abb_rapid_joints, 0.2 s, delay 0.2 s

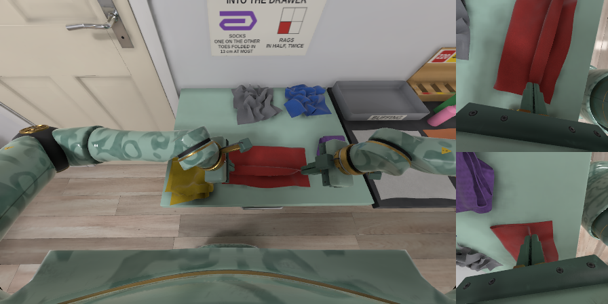R joints 97 73 -120 134 -135 51 -32, 376 -235 795, 22 34 -92, -98 7 -21, 2. L joints 70 26 -89 122 -162 89 -22, 388 -7 794, 22 -34 -91, -97 -1 -24, 1. Torso joints 254. Base. Head 0 60. Camera 168 0 1271, 50 0 -87, 0 -100 0
T_ROB_R: MoveAbsJ [97.4,73.2,-120.4,134.2,-135.3,51.3,-31.7], vmax, fine, tool0;
T_ROB_R: g_MoveTo 2.2;
T_ROB_L: MoveAbsJ [69.8,26.4,-88.9,122.5,-162.2,89.2,-22.1], vmax, fine, tool0;
T_ROB_L: g_MoveTo 0.9;
Set_torso [254.2];
Set_base [0.0,0.0,0.0];
Set_head [-0.1,60.3];

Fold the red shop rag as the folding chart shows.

T_ROB_R: MoveAbsJ [95.9,72.8,-121.1,133.7,-134.7,50.6,-32.1], vmax, fine, tool0;
T_ROB_R: g_MoveTo 1.0;
T_ROB_L: MoveAbsJ [68.3,26.5,-89.3,122.3,-161.7,88.5,-21.8], vmax, fine, tool0;
T_ROB_L: g_MoveTo 0.3;
Set_base [0.0,0.1,0.0];
